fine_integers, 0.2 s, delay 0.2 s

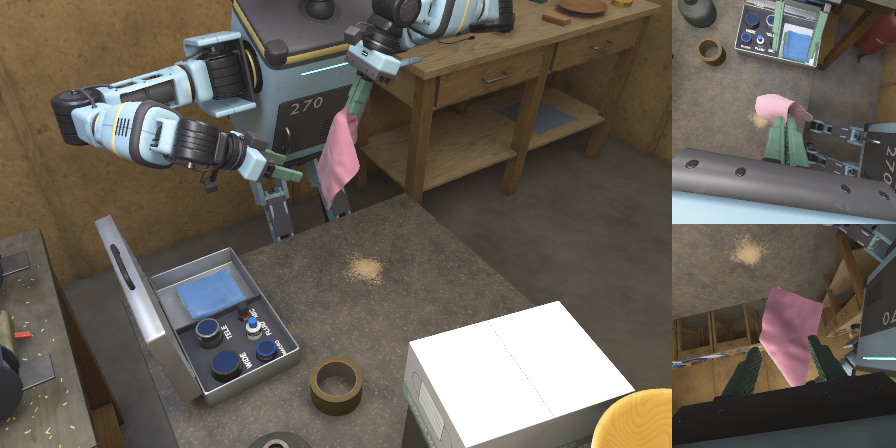R 409 -253 314, -2 83 -56, -100 -3 0, 60. L 406 -99 405, 1 -45 -89, -100 0 -1, 2. Base. Camera 1237 -621 930, -66 38 -65, 50 86 0
40895,-25255,31441,-16564,16117,8850,6028,40579,-9893,40499,19614,-19693,4751,220,0,0,0

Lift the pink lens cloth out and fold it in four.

41363,-24743,25815,-15875,15710,9292,6028,40973,-8159,40624,20175,-20248,3767,305,3,16,-1
